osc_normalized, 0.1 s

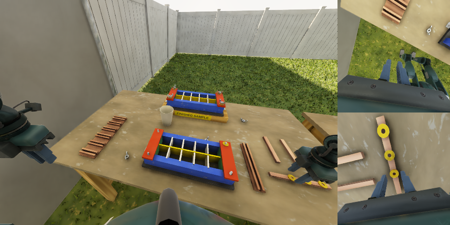R 324 -529 40, 1 1 -100, -97 24 -1, 38. L 297 369 214, 0 0 -100, -1 -100 0, 17. Base. Head 0 38. Camera 115 0 532, 79 0 -62, 0 -100 0

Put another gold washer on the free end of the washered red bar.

[-0.005, -0.002, -0.030, 0.000, 0.000, 0.000, 0.31, 0.000, 0.000, 0.000, 0.000, 0.000, 0.000, 0.69, 0.000, 0.000, 0.000, 0.000, 0.000]
